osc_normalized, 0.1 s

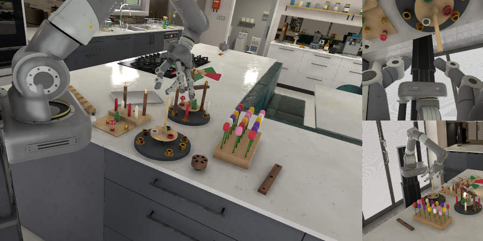R 500 115 248, -48 -10 -87, 13 -99 4, 42, tips 0 -33 176, 30 125 157, 0 32 179, -30 125 157. Base. Camera -23 -698 569, 56 71 -43, 82 -56 14

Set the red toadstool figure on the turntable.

[-0.095, 0.089, -0.009, 0.000, -0.053, -0.084, 0.45, 0.000, 0.000, 0.000, 0.000, 0.000, 0.000, 0.000, 0.000, 0.000, 0.000, 0.000, 0.000, 0.000, 0.000, 0.000]
